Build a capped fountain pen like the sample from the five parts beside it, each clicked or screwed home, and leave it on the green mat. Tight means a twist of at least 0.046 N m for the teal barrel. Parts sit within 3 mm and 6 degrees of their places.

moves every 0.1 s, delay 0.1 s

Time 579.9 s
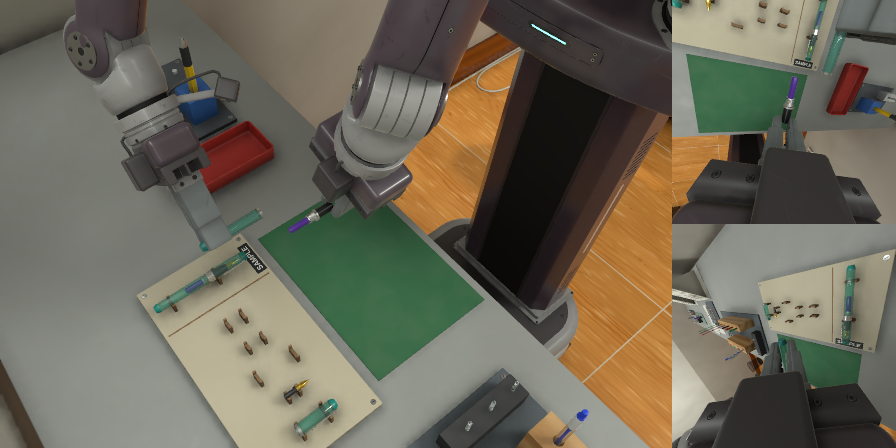C554 R471642348541573445455569558011e475540401 L503639362479594527443466574009e542522354

hold
L495501507
L488503515501500499500
L485503518502501499500
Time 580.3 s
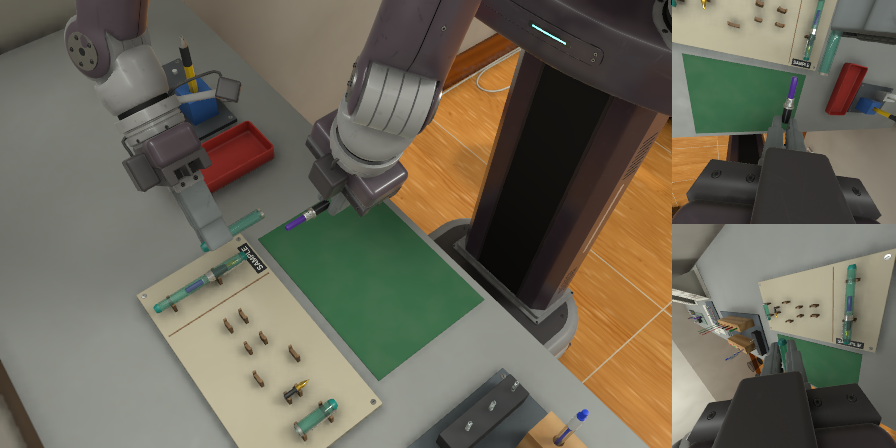C554 R471642348541573445455568558011e475540401 L502640364480594527442466574009e541522355

L486502517502501499500
L490501512
L494501507
L496500502
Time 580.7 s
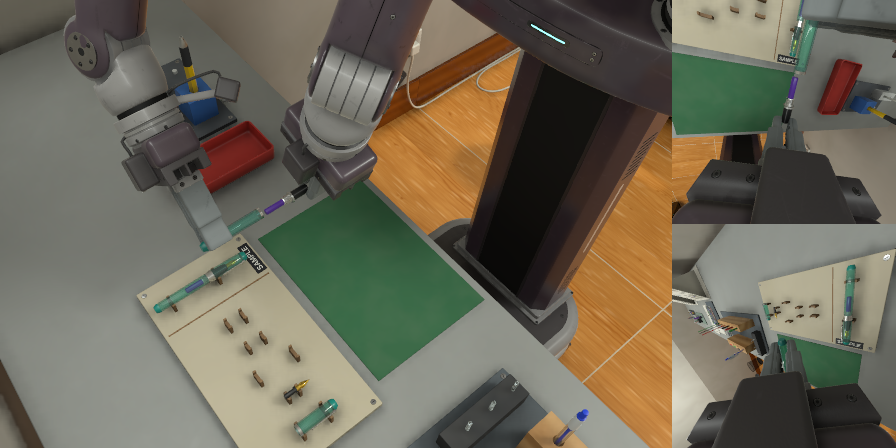C554 R471642348541573445455569558011e475540401 L496641370482594529442466574009e536525359

L496499498
L494499495
L493500494
L493500493
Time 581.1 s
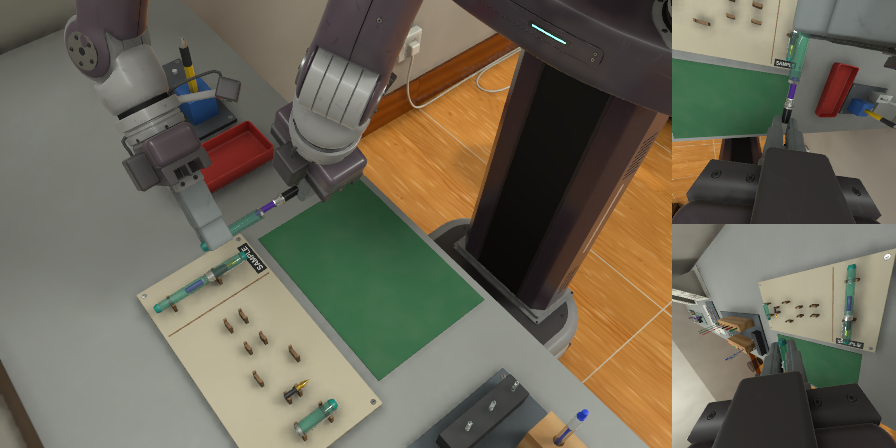C554 R471642348541573445455568558011e475540401 L493641369482594530443465574009e535526358

R501499500 L492499493
L493499494
L496499496
L496499497
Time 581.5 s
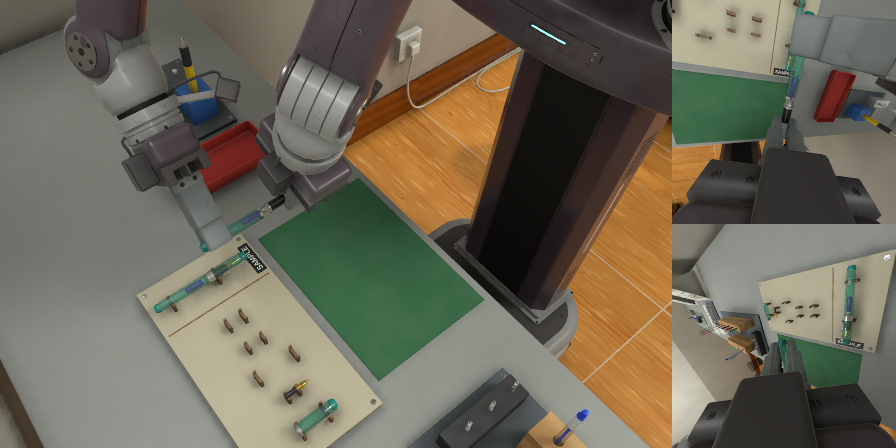C554 R471642348541573445455568558011e475540401 L490641366482594530442466574009e533527357

L496499497
L498499498
hold
hold
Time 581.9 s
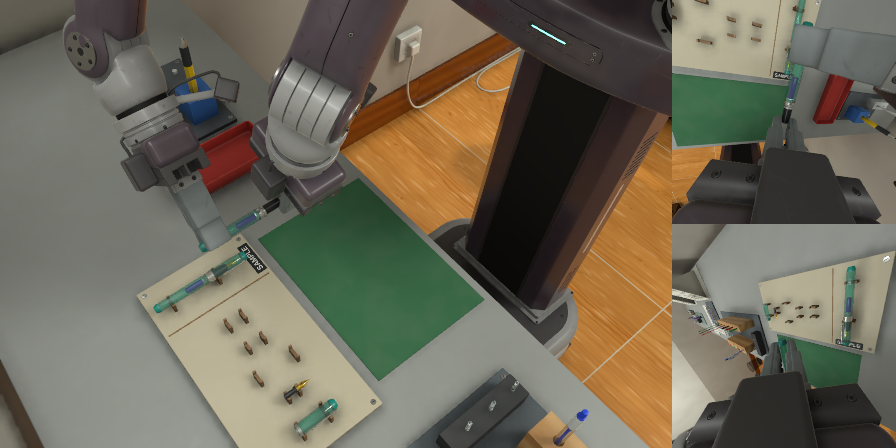C554 R471642348541573445455568557011e475540401 L489641365482594530442466574009e532527356

L499499500500500500517
hold
L500499500
hold
L502499501
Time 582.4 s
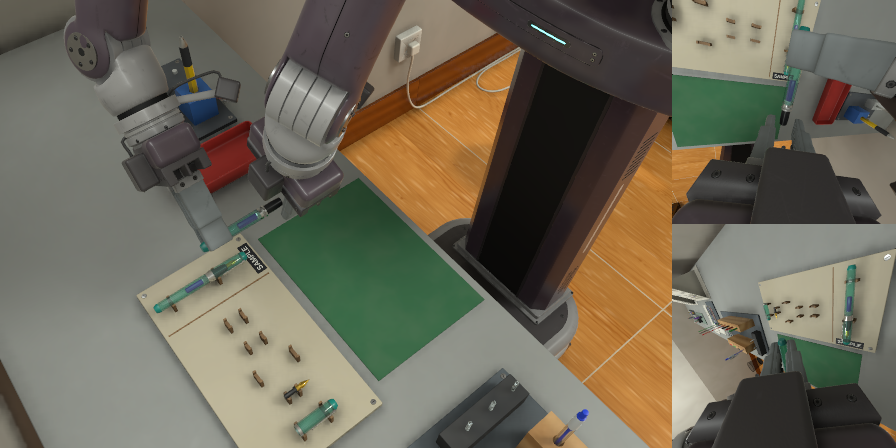C554 R471642348541573445455569558011e475540401 L488641365482594530442466574026e532527356

L504498502
L507497504
R501499501500501500500 L510496506501497500500
R501499501501503498500 L513495506502493498500
